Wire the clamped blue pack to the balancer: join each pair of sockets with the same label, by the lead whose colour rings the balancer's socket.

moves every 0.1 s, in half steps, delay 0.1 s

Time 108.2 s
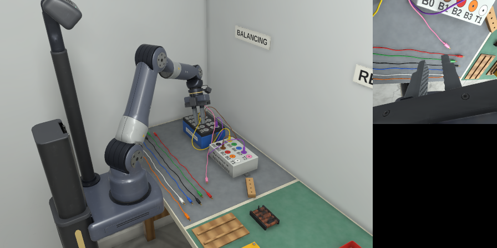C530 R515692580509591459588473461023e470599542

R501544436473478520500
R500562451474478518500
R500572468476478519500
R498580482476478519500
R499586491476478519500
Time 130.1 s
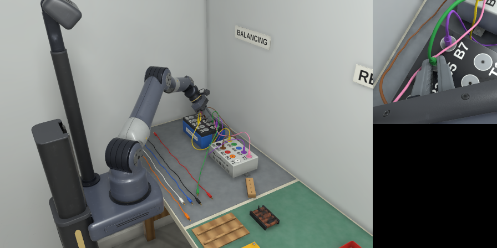C530 R533715633556581482469500405010e471630573

R501528496500500504500
R501532496500500504500
hold
hold
hold
R500518496
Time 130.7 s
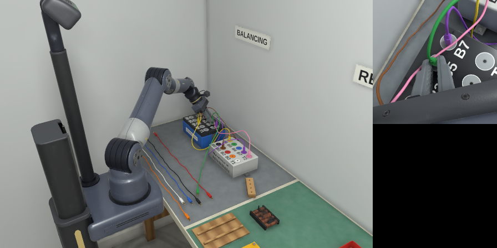C530 R533717633555581483469501405010e472632574

R500510496499500502500
R500502496
R499496497499500502500
hold
R499494497500500500500
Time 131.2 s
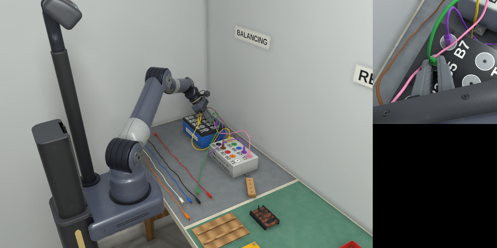C530 R533717633555582482469500405010e472631573

hold
hold
R499496497500500500510
hold
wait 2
R494474500
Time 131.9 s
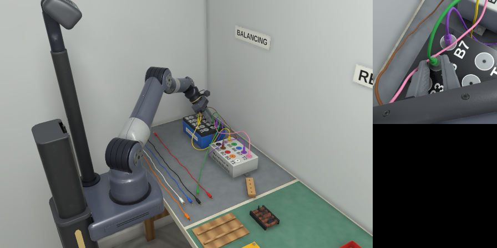C530 R533716633555582482469500405020e472631573

R484432502
R479400498497498501500
R484398485495494507500
R488418463492488514500
R486448435488482519500
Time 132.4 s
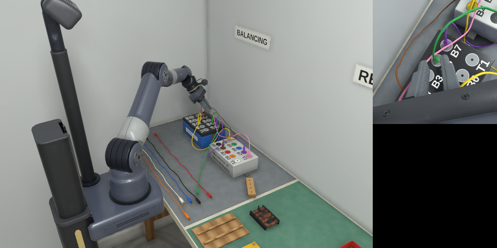C530 R529699633554582482471498404020e469622569

R481474420484478524500
R480490417482476525500
R482500418482476525500
R481502420484478526500
R483502423484478526500
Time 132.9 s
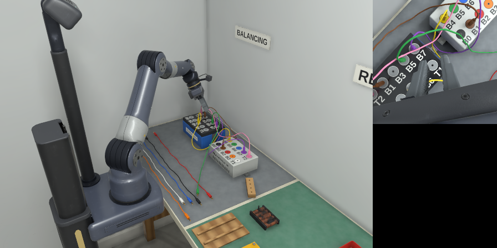C530 R525692614540589479493480402020e468607555

R482500424484478526500
R484500425484478526500
R483500427484478526500
R482502429482478525503
R485500428482478525500
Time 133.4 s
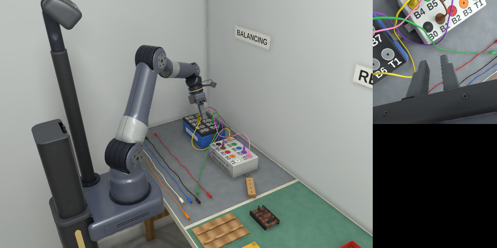C530 R520693594522593472520468408020e469600545

R485500428484476526500
R485500428484476524500
R484500430484478524500
R485498428484478526500
R486498430484478526500
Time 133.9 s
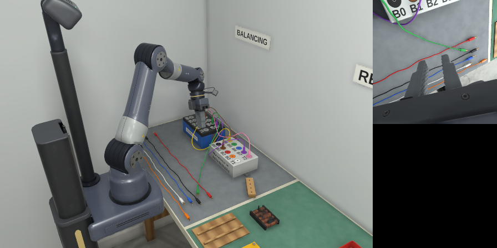C530 R516693575508592461548462421023e470596538

R486500430482476525500
R484500430482476525500
R485500428484478524500
R487504428484478524500
R488512431482478525500
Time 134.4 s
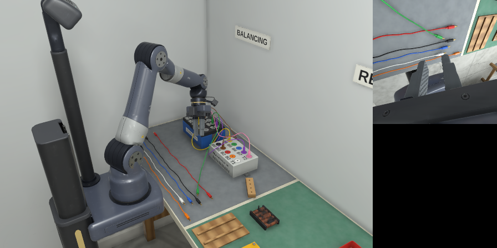C530 R512694556497585448572466439023e471594534

R489530444482476525500
R494550466484476526500
R496564481484476526500
R497570490484478524500
R498572493484478524500
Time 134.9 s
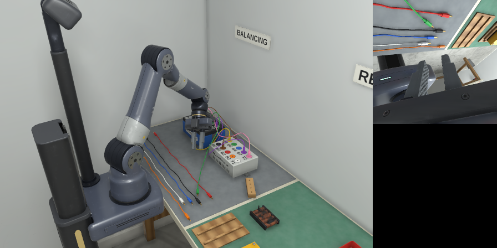C530 R510704544490574433590478462023e477600539

R500576496484476524500
R500572496485478522500
R500564496488482519500
R500552496490486515500
R500544496493488512500
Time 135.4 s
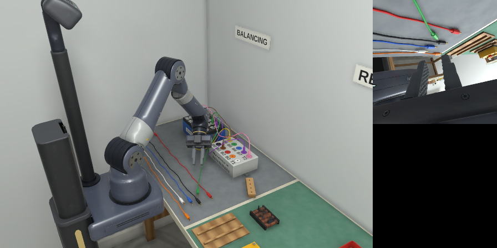C530 R510723543490561422598494483023e486616554

R499530497495492509500
hold
hold
R499498497
hold
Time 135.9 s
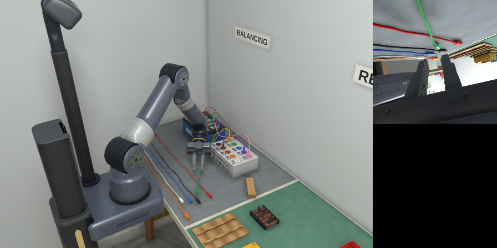C530 R510730543491557418599500489023e489623558

hold
R498512461502496501497
R495524423500490500495
R495528412500490500500
R495528423501490498500
